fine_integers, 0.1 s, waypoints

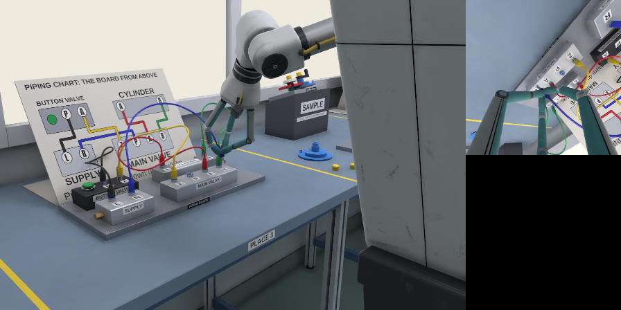R 649 -344 913, 47 -9 -88, 86 25 44, 2, tips 0 -4 195, 9 2 197, -9 2 197. Base. Camera -70 268 1187, 71 -64 -29, -67 -75 1
64917,-34394,91303,16601,21073,3177,153,0,-352,19479,887,191,19700,-875,159,19707,0,0,0

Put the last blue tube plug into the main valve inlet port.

66549,-32142,91830,17290,18446,5924,1409,0,662,19083,-1500,-813,18598,1514,-864,18602,-12,-51,0
